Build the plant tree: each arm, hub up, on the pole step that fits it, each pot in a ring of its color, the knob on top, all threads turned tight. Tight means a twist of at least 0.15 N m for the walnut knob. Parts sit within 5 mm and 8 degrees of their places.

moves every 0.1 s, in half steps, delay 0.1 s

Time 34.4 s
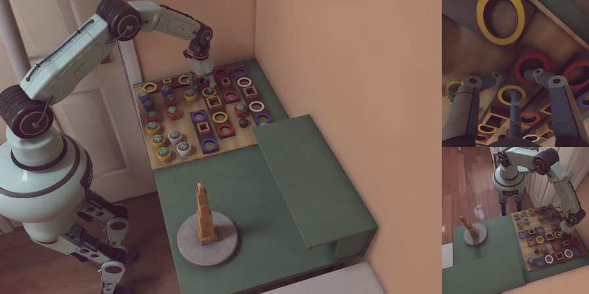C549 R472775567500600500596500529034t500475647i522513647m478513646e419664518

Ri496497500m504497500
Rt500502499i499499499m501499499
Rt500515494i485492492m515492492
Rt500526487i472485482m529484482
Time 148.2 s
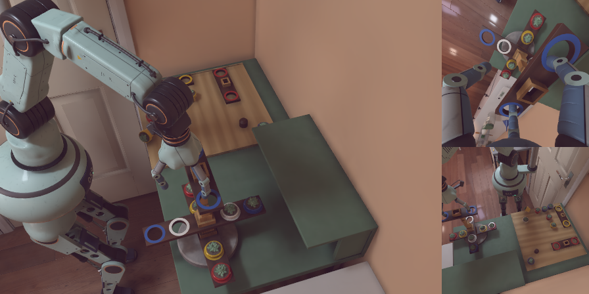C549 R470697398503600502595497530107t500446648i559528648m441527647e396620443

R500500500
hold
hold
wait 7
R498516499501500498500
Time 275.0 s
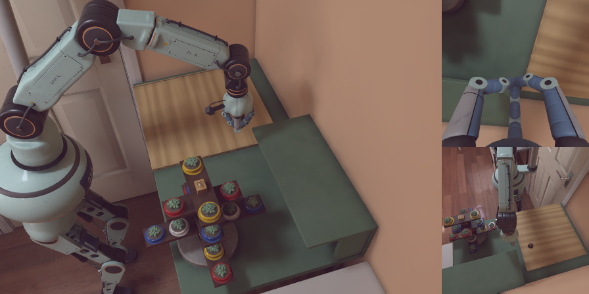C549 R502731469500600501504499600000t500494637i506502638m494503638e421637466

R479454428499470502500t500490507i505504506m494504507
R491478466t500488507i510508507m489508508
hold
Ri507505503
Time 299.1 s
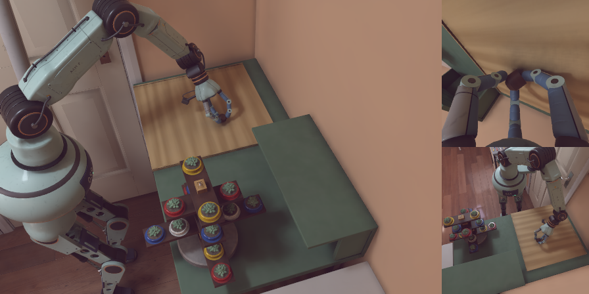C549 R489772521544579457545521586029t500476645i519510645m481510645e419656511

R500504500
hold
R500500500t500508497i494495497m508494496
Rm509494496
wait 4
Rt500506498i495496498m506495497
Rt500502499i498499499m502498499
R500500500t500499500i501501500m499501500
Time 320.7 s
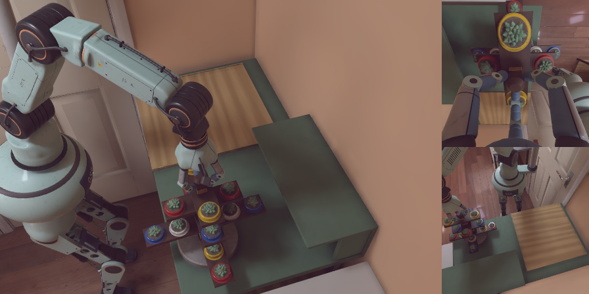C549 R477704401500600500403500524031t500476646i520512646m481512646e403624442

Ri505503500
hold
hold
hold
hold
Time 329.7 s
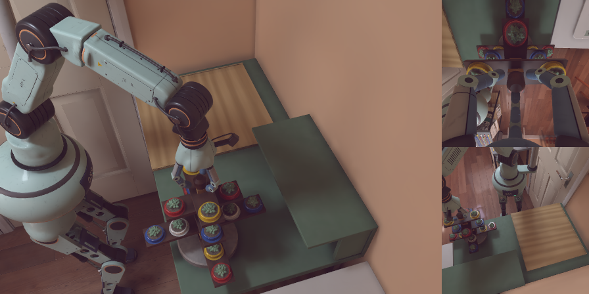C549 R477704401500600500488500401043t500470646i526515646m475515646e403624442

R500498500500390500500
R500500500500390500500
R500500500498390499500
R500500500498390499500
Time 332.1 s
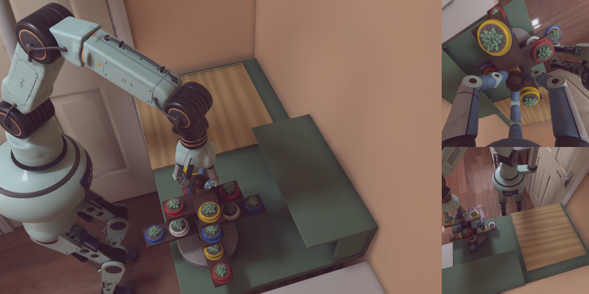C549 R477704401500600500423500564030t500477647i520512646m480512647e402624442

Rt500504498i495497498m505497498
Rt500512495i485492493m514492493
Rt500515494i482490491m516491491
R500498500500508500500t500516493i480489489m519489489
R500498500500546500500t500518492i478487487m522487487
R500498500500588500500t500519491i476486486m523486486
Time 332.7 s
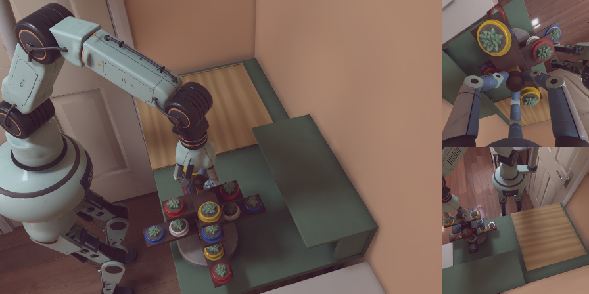C549 R477704401500600500425500566026t500479646i518511646m482510646e402624442

R500498500502608501500t500519490i475486484m524486484
R499498502502610501500t500521488i473485482m526485482
R499498502500612500500t500523487i471484480m528484480
R499498502500610500500t500523487m529483479
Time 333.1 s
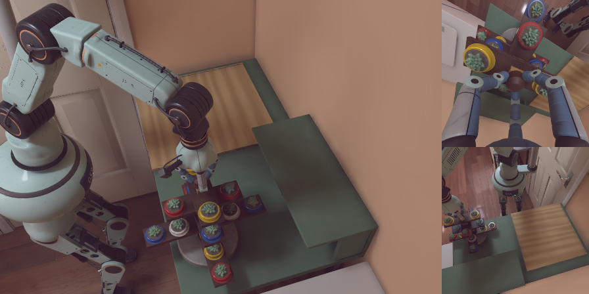C549 R477704401500600500498500600025t500479645i518510646m483510645e402624442

R499498502502610501500t500524487i470483479
R499498502502612501500
R499498502500612500500m530483479
R499498502501610498500
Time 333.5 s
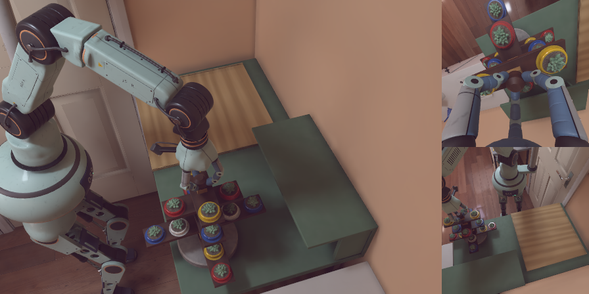C549 R477704400500600500573500569025t500479645i518510645m482510645e403624442

R499498502503610499500
R499498502502610501500
R499498502502612501500
R499498502500610500500
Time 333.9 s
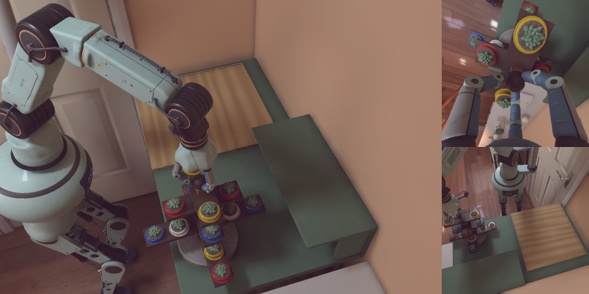C549 R477704400500600500600500503025t500479645i518511645m483510645e403624442

R499498502500608500500
R501498503501610498500
R501498503503612499500
R501498503503612499500
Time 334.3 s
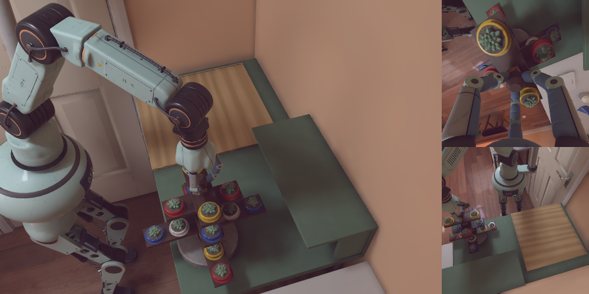C549 R477704400500600500570500428025t500479645i518511645m482510645e402624442

R501498503500612500500
R501498503500610500500
R501498503502610501500
R500498500503610499500t500522488m529483479
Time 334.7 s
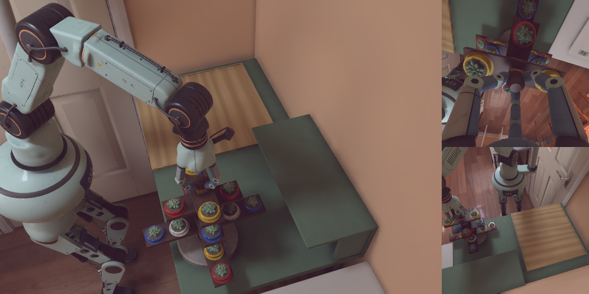C549 R477704401500600500482500402025t500480645i518511646m483511645e403624442

R500498500500610500500
R501498503500610500500
R501498503500610500500
R500498500500610500500
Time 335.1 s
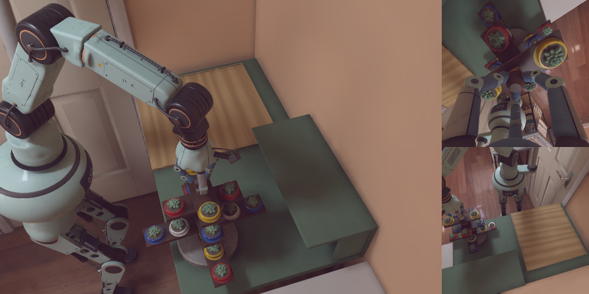C549 R477704401500600500416500446025t500480645i518511646m483511645e403624442

R500498500500612500500
R500498500500604500500t500518491i476487485m523487486
R500498500500564500500t500506497i491495496m508495496
Rt500499500i501500500m499500500
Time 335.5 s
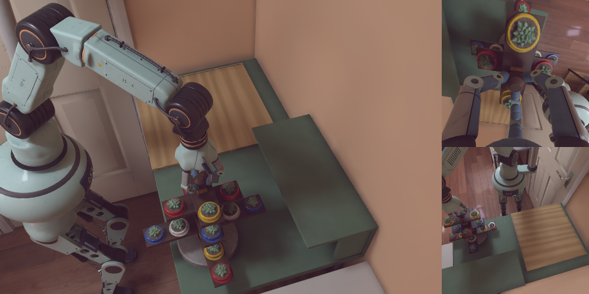C549 R477704401500600500401500514025t500479645i518510646m483511645e403624442

Rt500497500i503501500m498501500
Rt500496500i504502500m496502500
Rt500494500i505503500m494503500
hold
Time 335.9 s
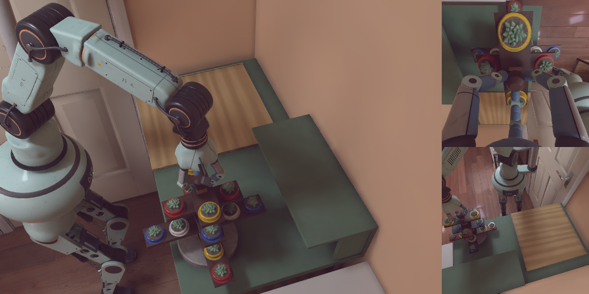C549 R477704401500600500403500524032t500476646i521512646m480512646e403624442

Rt500497501m496502501
hold
hold
R499500502500456500500
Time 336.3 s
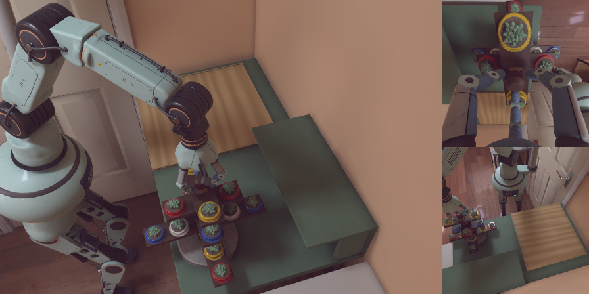C549 R477704401500600500403500524042t500471647i525514646m475515647e403624442

R499500502500414500500
R500500500500398500500
R500500500500398500500
R500500500500396500500
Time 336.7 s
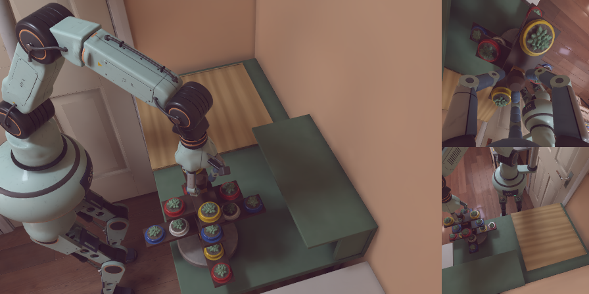C549 R477704401500600500407500463042t500471647i525514646m474515647e403624442

R500498500500396500500
R500500500498396499500
R500500500499396497500
R500500500500396500500
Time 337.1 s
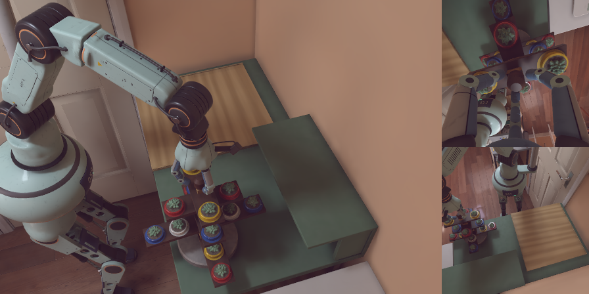C549 R477704401500600500459500409042t500471647i525514646m474515647e402624442

R500498500500394500500
R500500500500394500500
R500500500500398500500
R500500500500398500500
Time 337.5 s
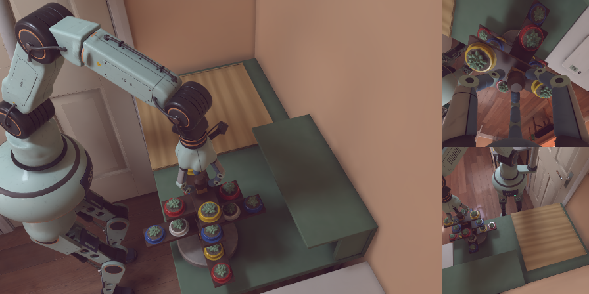C549 R477704401500600500537500407042t500471647i525514646m474515647e402624442

R501500498498396499500
R501500498498396499500
R500500500500398500500t500501500m501499500
R500500500500396500500t500505499i496498499m506497498
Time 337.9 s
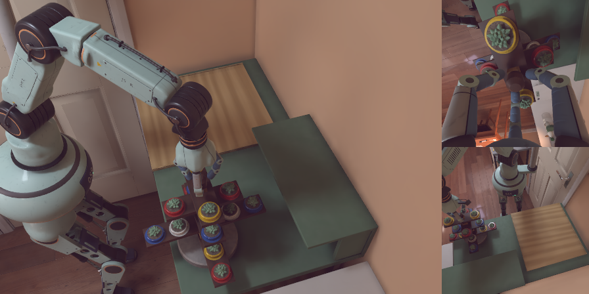C549 R477704401500600500595500469042t500471647i525514646m475515647e402624442

R500500500498404499500t500501500i500500501m501500500
R500500500498438499500t500504499i495497499m505497498
Rt500499501i500500501m499501501
Rt500499500
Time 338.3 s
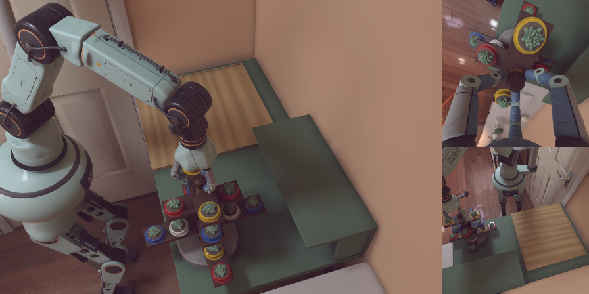C549 R477704401501600500599499515035t500474646i523513646m478513646e402624442

Rt500504501i497498501m502499501
Rt500505500i496498500m504498500
Rt500505500i495497500m504497500
Ri495497500m504497500
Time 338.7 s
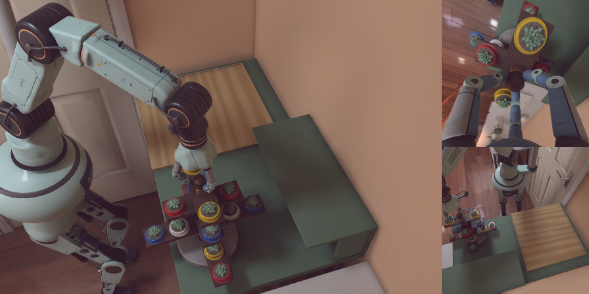C549 R477704401500600500599500515030t500477647i520511647m480512647e402624442

Rt500506498i493496497m507496497
Rt500516492i482490489m519489489
R500500500500506500500t500524487i473485481m528484481
R500498500500542500500t500518491i479488487m521487487
R500498500502580501500
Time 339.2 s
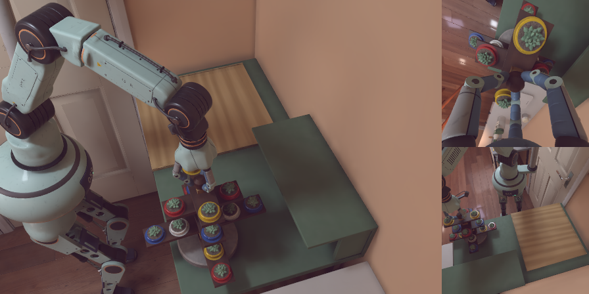C549 R477704401500600500600500509025t500480646i518510646m482511646e402624442

R500498500502598501500t500519491i477488486m523486486
R499498502500602500500t500522489i474486483m526484483
R499498502500604500500t500524487i471484480m529483480
R500498500502602501500t500525486i470483478m530482478
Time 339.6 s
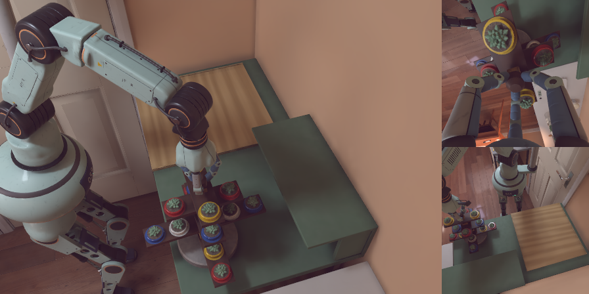C549 R477704401500600500580500440025t500480646i518510646m482511646e402624442

R500498500502600501500t500524487i470483479m530481479
R499498502500604500500m529482479
R499498502500604500500i470484479
R499498502500596500500
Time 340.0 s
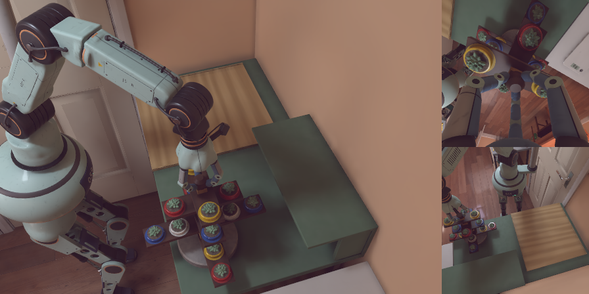C549 R477704401500600500515500401025t500480646i518510646m482511646e403624442

R499498502500558500500
R499496502501522498500
hold
hold
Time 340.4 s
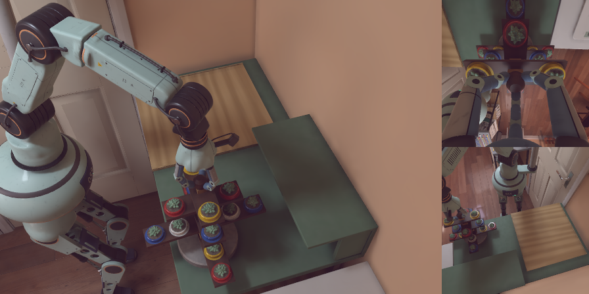C549 R477704401500600500479500402025t500480646i518510646m482512646e402624442

R499498502500508500500
R499498502500518500500
R499496502502522501500t500523487m528481480
R499496502502522501500
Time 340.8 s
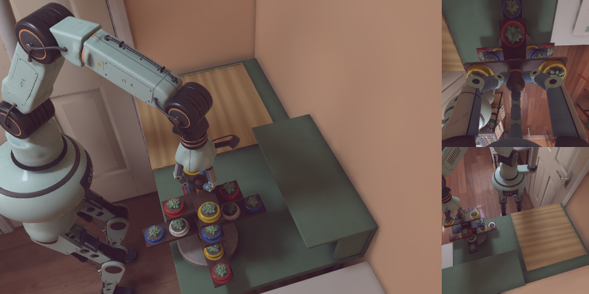C549 R477704401500600500471500404025t500480646i518510646m482512646e402624442

R499498502500524500500
R499498502500524500500
R499496502500524500500
R499498502500522500500
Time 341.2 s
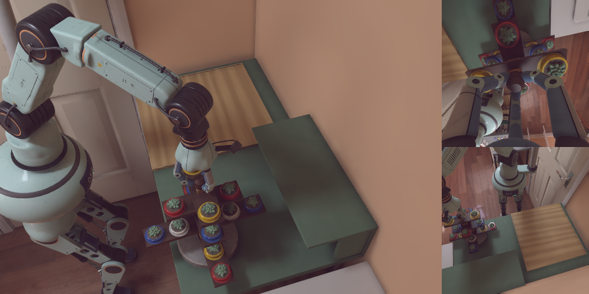C549 R477704401500600500454500411025t500480646i518510646m482511646e403624442

R499498502500522500500
R499498502500524500500
R499498502500524500500i469485479
R499498502500524500500
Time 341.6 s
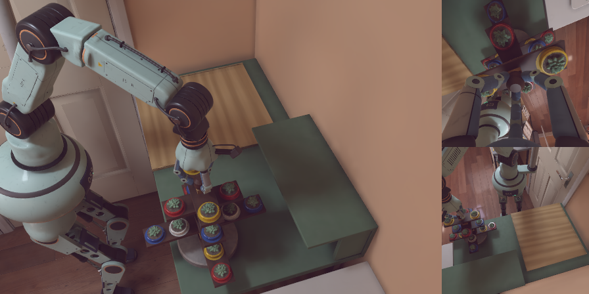C549 R477704401500600499438500421025t500480646i518509646m482512646e403624442

R499498502503524499500
R499496502503524499500
R499498502500524500500
R499498502500522500500
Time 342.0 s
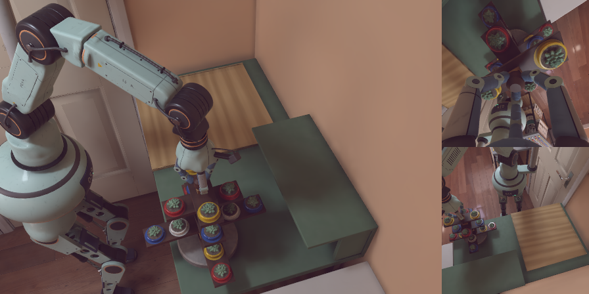C549 R477704401500600500425500434025t500480646i518509646m483512646e403624442

R499496502500516500500i469487479m527480480
R499498502500512500500
R499498502500510500500
R499496502500508500500
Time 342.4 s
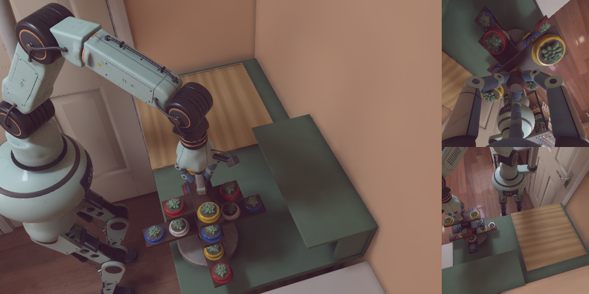C549 R477704401500600500420500440025t500480646i519509646m483512646e402624442

R499496502500508500500i467488479m526479480
R499498502500508500500
R499498502500510500500
R499496502500510500500
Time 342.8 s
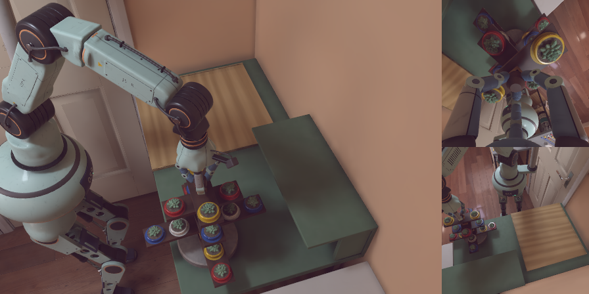C549 R477704401500600499417500445025t500480646i519509646m483512646e402624442

R499496502503508499500m525478480
R499500502500498500500
hold
hold
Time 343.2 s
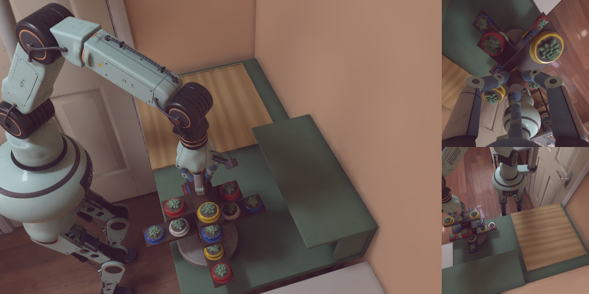C549 R477704401500600499416500446025t500480646i519509646m483512646e403624442

hold
Ri467489478m525478480
Rt500516493i478491488m518486489
Rt500504499i494498498m505496498
Rt500498500i501501500m499501500
Rt500497500i502502500m497501500
R500500500t500494500i505504500m494502500
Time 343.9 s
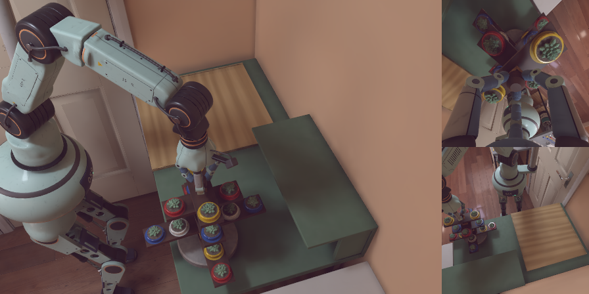C549 R477704401500600499416500446028t500479647i521510646m482513646e402624442

Rt500492500i505505500m492503500
Rt500494500m494502500
hold
hold
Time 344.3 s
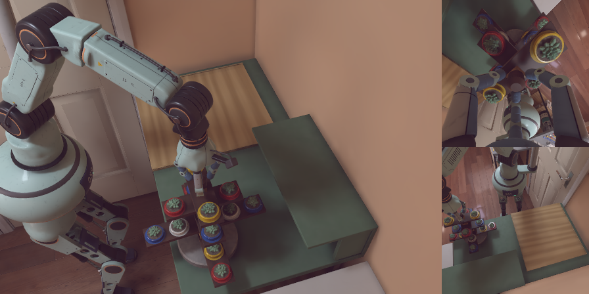C549 R477704401500600499416500446043t500471646i526514647m475515646e403624442

hold
R500484500
R499466502t500493500i505503500m494503500
R493454503t500492500i506504500m493504500
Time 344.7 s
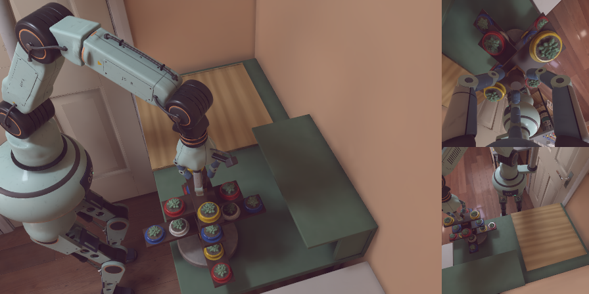C549 R477700401500600499416500446047t500469646i527516647m473516646e402624442

R480454509
R456460522i503502500
R433470535
R416476544
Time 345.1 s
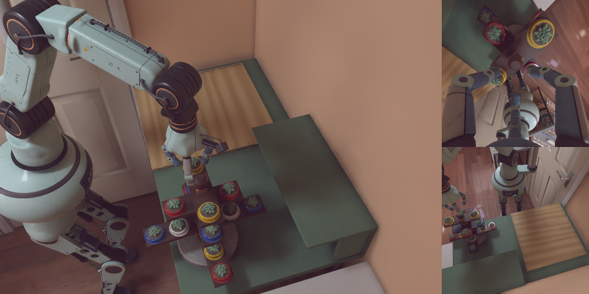C549 R470693404500600499416500446059t500462646i532519647m467519646e397620445

R411482548502500501500
R413488544
R418492540
R436496530
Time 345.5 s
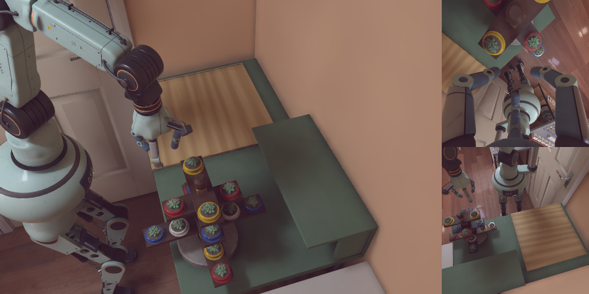C549 R451689414501600500416500446060t500462646i533519647m467519646e379611455

R457498520
R480500509
hold
hold
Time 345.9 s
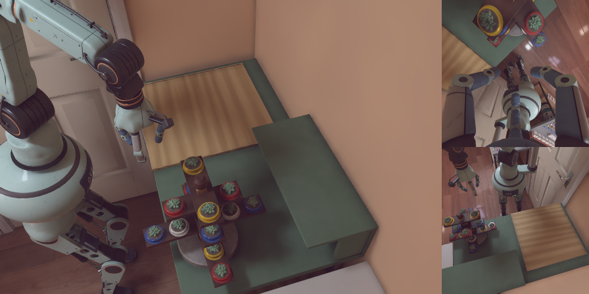C549 R443689417500600500416500446060t500462646i533519647m467519646e370608460

R500500500
hold
hold
hold
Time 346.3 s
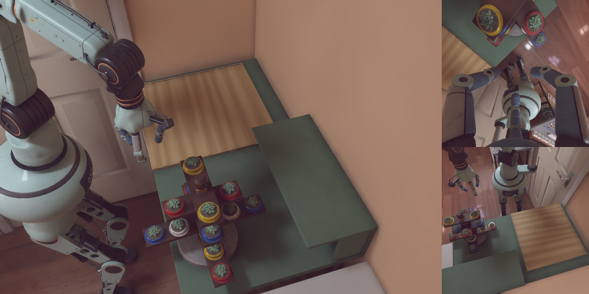C549 R443689417500600500416500446060t500462646i533519647m467519646e370608460

hold
hold
hold
hold
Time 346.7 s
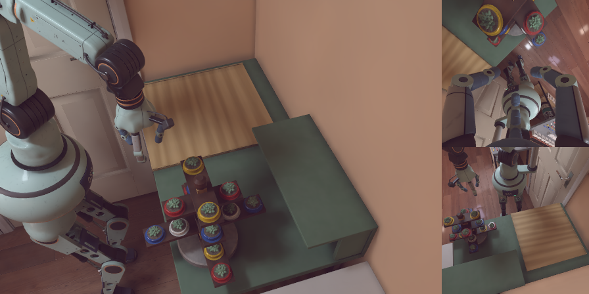C549 R443689417500600500416500446060t500462646i533519647m467519646e370609460

done
